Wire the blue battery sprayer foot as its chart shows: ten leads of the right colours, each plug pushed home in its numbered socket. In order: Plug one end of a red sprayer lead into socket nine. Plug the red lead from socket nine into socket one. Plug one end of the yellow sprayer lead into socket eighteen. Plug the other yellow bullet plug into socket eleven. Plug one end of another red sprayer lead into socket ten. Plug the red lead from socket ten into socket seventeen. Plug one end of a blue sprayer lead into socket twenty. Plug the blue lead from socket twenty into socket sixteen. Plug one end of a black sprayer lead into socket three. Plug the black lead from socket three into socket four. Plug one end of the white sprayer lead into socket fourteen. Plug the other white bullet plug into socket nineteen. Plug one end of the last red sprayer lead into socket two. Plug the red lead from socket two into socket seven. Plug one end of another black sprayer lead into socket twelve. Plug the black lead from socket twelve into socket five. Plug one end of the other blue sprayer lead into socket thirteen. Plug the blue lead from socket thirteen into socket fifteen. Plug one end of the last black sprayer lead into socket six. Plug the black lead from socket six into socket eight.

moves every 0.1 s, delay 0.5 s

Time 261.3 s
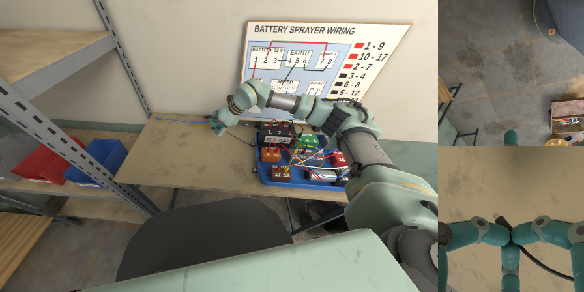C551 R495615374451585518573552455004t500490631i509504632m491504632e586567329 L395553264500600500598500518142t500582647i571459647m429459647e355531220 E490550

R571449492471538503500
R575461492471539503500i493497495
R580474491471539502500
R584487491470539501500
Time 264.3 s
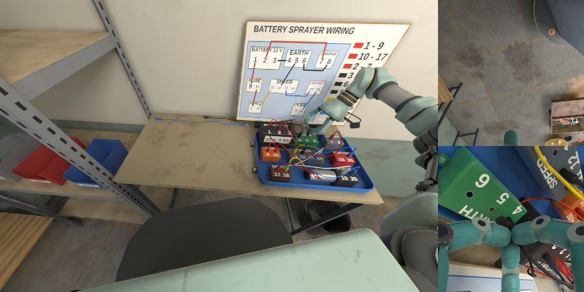C551 R593611364452587486416450478003t500491631i509504633m491504633e623558302 L395552264500600500598500518142t500582647i571459647m429459647e355531220 E490550

R499504499m508496494
R500504499t500504498
R500504498
R500504498
R501504499
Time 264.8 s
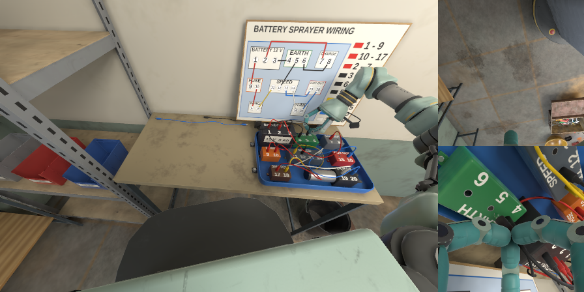C551 R593611364453587486416451478003t500491631i509504633m492504633e623558302 L395552264500600500598500518142t500582647i571459647m429459647e355531220 E490550

Ri491497495
R502502500
R503502500
R505502500
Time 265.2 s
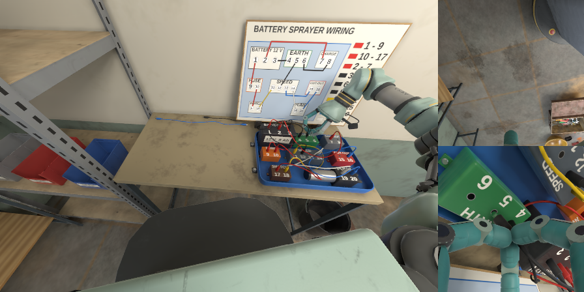C551 R593613364456589487414454477001t500492630i509503632m492503632e623559301 L395552264500600500598500518142t500582647i571459647m429459647e355531220 E490550

R506502500m509496494
R506502500
R506502500500500499500
R504502500501500495500
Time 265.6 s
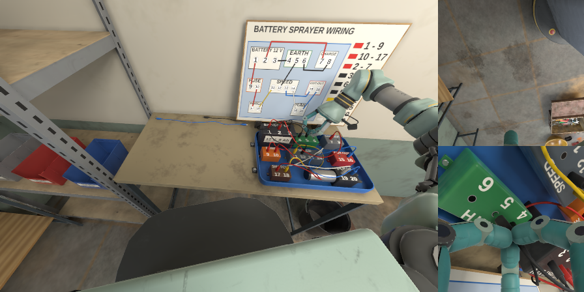C551 R593614364456589487414454477001t500493630i509504633m492504633e623559301 L395552264500600500598500518142t500582647i571459647m429459647e355531221 E490550

R503502499503500490500i491496494
R501502499504500485500
R500502498505500481500
R499502498506500479500
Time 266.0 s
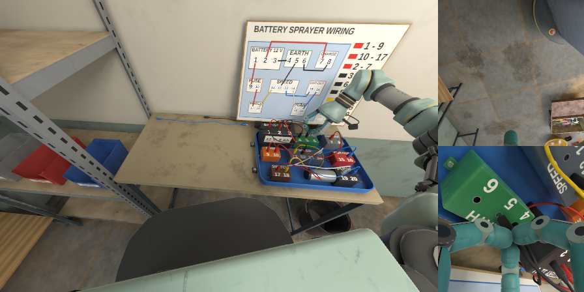C551 R595614365455589487414454477001t500493630i509504633m492504632e623559302 L395553265500600500598500518142t500582647i571459647m429459647e355531221 E490550

R499502498506500477500
R499503498507500476500
R499503498507500476500
R499503498506500482500
